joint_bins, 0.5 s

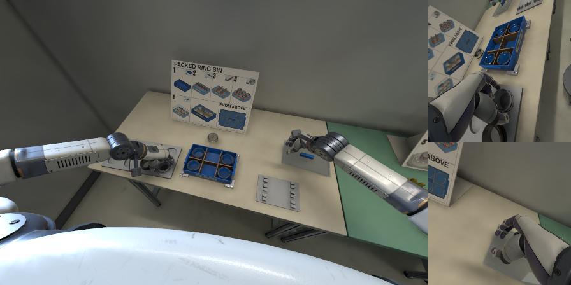R joints 36 54 -57 101 34 -51 66, 572 -256 68, 4 25 -97, 98 -18 0, 29, tips 15 25 125, 23 69 126, 6 69 125, -10 40 66, -21 39 59. L joints 42 73 -78 112 69 -31 -11, 414 281 34, -4 6 -100, -63 77 7, 41, tips 15 -8 124, 15 -85 126, 6 -43 74, -10 -40 65, -21 -39 60. Torso joints 830. Base. Head 9 54. Camera 122 11 671, 58 9 -81, 16 -99 0

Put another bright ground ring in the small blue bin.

128 128 128 128 128 128 128 79 128 128 128 128 128 128 128 128 128 128 128 128 128 128 128 128 128 128 128 128 128 128 44 129 117 127 129 141 126 128 128 126 128 128 126 128 128 126 128 128 128 128 128 128
